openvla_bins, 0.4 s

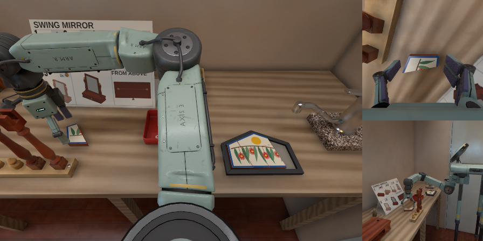R -369 24 545, 0 66 75, -44 -67 59, 99. Base. Head 0 49. Camera 476, 0 -66 -75

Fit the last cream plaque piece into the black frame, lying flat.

128 141 143 128 128 128 126 128 128 128 128 128
